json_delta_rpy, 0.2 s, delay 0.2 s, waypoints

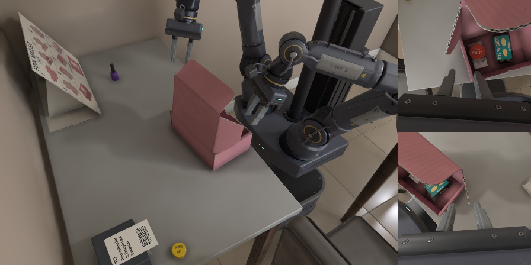R 444 -137 243, 31 27 -91, 79 -60 10, 35. L 354 154 194, 37 -5 -93, -22 -98 -4, 35. Base. Camera 784 627 800, -32 -59 -74, -88 47 1

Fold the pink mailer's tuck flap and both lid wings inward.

{"right": {"position": {"x": -0.2, "y": -0.2, "z": 0.2}, "rotation": {"roll": -0.4, "pitch": 0.6, "yaw": 0.5}}, "left": {"position": {"x": 40.7, "y": 30.2, "z": 38.4}, "rotation": {"roll": 2.9, "pitch": -2.9, "yaw": -20.1}}}
